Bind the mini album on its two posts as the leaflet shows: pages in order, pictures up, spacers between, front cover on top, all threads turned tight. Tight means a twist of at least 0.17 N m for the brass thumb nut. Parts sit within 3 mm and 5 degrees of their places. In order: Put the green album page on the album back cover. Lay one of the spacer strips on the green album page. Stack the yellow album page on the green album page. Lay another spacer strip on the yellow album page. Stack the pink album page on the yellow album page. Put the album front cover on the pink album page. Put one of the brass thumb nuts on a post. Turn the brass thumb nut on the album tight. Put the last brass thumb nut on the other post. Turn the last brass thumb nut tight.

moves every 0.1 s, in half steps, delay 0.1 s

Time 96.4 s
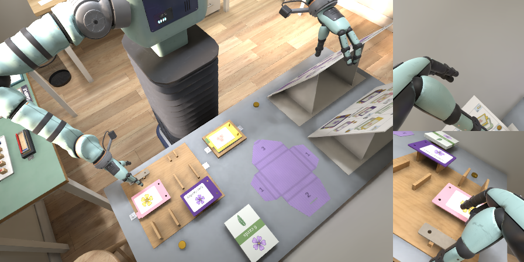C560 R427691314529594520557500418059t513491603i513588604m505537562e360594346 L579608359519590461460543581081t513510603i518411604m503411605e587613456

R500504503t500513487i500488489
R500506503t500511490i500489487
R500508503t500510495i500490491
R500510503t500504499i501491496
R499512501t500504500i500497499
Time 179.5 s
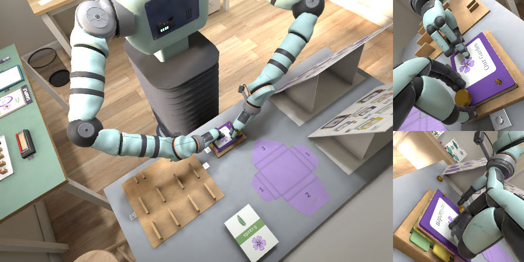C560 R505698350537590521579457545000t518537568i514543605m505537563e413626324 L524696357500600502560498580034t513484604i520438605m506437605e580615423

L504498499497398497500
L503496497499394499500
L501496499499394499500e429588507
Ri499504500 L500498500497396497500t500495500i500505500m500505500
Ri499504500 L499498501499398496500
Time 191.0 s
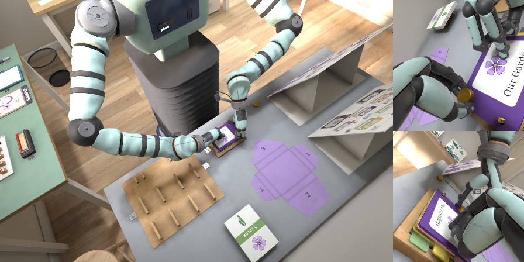C560 R505697350537591521579458545000t518537568i514542605m505537563e413626324 L525696356501600500493500600017t512477604i520446606m506447605e573636430

L497498506503600503500t501491498i499506498
L496500507501592504500
L491500508503578506500e470362393
L491500505501552504500e424354368
L501498501499534499500t506490498i500505499m501505499e380364365
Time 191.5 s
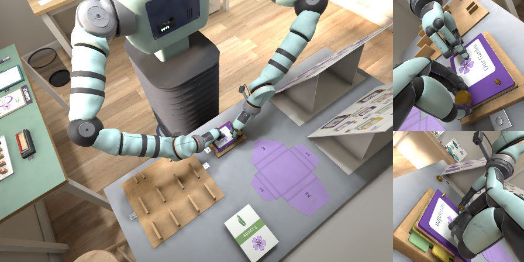C560 R505697350537591521579458545000t518537568i514542605m505537563e413626324 L524697356499600501569500572017t509477604i519448605m504447605e577606415

L507496502500530497500
Ri499505500 L506496503502530496500
L501496504501530499500t502492498m500505498e448486469
Ri500503500 L501498504500532500500t500492498i499507498e471498484
Ri500503500 L500498503500552500500t500491498e480514488
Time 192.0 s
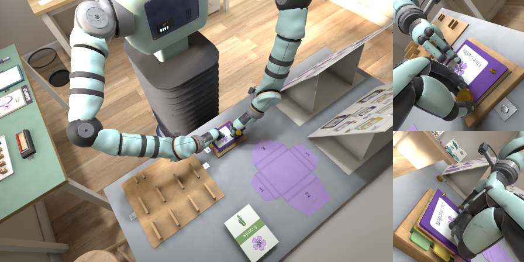C560 R505698350537590521579457545000t518537568i514543605m505537563e413626324 L525696356500600500587500549017t514477605i520446606m505447605e556586394

Ri500503500 L500496503501580499500e475526485
L501496504501596499500e469538482
Ri499504500 L501498504501600499500e471546487
Ri499504500 L503498506501586499500t500496499i499503499m500502499e479546492
Ri499503500 L503496506500566500500t501500500i500499500m500499500e485538495
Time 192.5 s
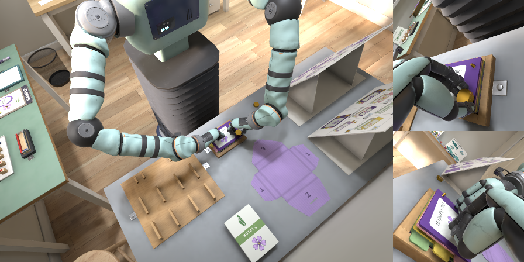C560 R505698350537590521579457545000t518537568i514543605m505537563e413626324 L525696356500600500596500473017t513477605i521447605m505447605e549593390

L504498504500528500500t500501500e504524504
L501498504500482497500t501502500i500498500m500499500e535510516
Ri500503500 L501498504499444499500t500502500i500498500m500498500e564500533
Ri500503500 L501498504499416501500t500504500i500496500m500497500
Ri500503500 L501498501499400501500t500506500i500492500m500492500
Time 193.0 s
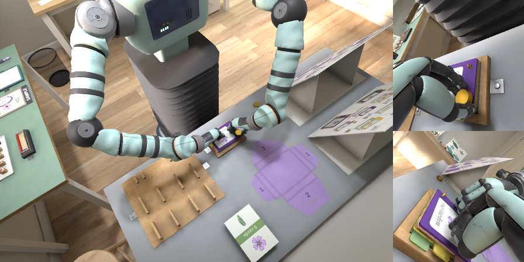C560 R505698350537591521579457545000t518537568i514543605m505537563e413626324 L525696356501600500598499481022t513479605i521445605m505444605e555597394

Ri499503500 L500498500499396501500t500504500i499492500m501491500
L499496501499394501500i499493500m501492500
L499496501500394500500m501494500
L500498500500394500500i500499500m500499500
L501498501499394499500i500501500m500502500
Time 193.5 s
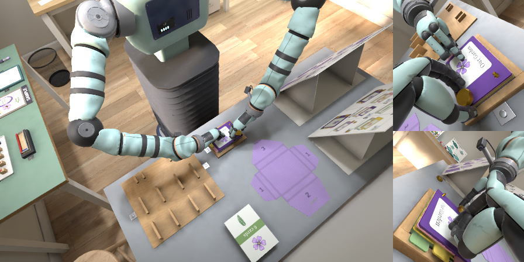C560 R505697350537591521579457545000t518537568i514542605m505537563e413626324 L525696356500600501572499570036t513484605i520436605m506434605e570594404

L501498504499394499500i500502500m500503500
L501498504499394499500m500503500e511568526
L501498504499394499500
L501498504499394499500t500499500i500501500e475566494
L501498504499396499500t500495500i500505500m500505500
